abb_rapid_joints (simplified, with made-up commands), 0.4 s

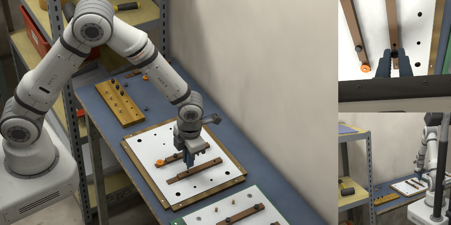R joints 33 30 115 0 35 -28, 458 -257 79, 0 0 -100, -8 -100 0, 12. Torso joints 544. Base. Camera -238 -1203 1344, 41 62 -67, 84 -55 0
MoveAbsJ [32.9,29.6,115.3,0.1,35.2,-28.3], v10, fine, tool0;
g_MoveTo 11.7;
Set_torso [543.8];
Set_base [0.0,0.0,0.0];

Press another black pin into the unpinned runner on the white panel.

MoveAbsJ [32.9,31.9,115.5,0.1,32.7,-28.3], v50, fine, tool0;
g_MoveTo 0.0;
Set_base [0.1,0.0,0.0];
